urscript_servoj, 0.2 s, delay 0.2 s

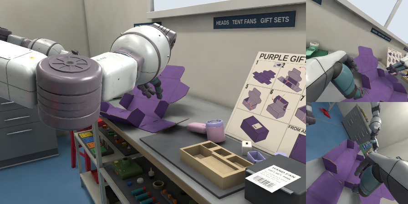R joints 93 50 -61 98 101 -64 -77, 768 -158 117, 40 13 -91, -28 96 2, 30, tips 21 33 153, 30 83 154, 6 83 154. L joints 111 69 -102 111 127 -6 13, 717 176 117, 1 -83 -55, -99 6 -11, 63, tips 22 -15 153, 30 -98 154, 6 -99 154. Torso joints 393. Base. Camera 283 -1086 368, 44 86 -26, 88 -47 -6
servoj([1.6309, 0.8748, -1.0566, 1.7048, 1.7680, -1.1205, -1.3365]) # right
rq_move(191) # right
set_thumb([0.021, 0.033, 0.153]) # right
set_index([0.030, 0.083, 0.154]) # right
set_middle([0.006, 0.083, 0.154]) # right
servoj([1.9359, 1.2057, -1.7781, 1.9442, 2.2105, -0.1060, 0.2329]) # left
rq_move(121) # left
set_thumb([0.022, -0.015, 0.153]) # left
set_index([0.030, -0.098, 0.154]) # left
set_middle([0.006, -0.099, 0.154]) # left
set_torso([0.393])
set_base([0.000, 0.000, 0.0000])

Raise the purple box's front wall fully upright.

servoj([1.6260, 0.8724, -1.0575, 1.7259, 1.7289, -1.0858, -1.3239]) # right
rq_move(190) # right
set_index([0.030, 0.084, 0.154]) # right
set_middle([0.006, 0.084, 0.154]) # right
servoj([1.9799, 1.1644, -1.7648, 1.9225, 2.0660, -0.2095, 0.1135]) # left
rq_move(181) # left
set_thumb([0.022, -0.031, 0.153]) # left
set_index([0.030, -0.084, 0.154]) # left
set_middle([0.006, -0.084, 0.154]) # left
set_base([0.000, 0.000, -0.0002])
